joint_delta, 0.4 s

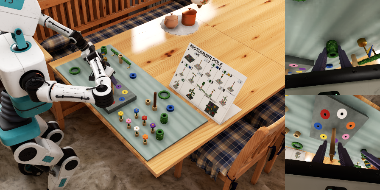R joints 96 48 -95 124 70 -72 59, 477 -130 138, 43 16 -89, -36 93 0, 38. L joints 85 50 -103 107 65 -43 29, 543 138 40, 44 -36 -82, 62 78 0, 35. Torso joints 277. Base. Camera -152 -1432 1351, 40 62 -68, 84 -54 0

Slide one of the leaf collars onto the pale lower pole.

R519545483562496494533500 L536499518521547464478496 T498 B500500500
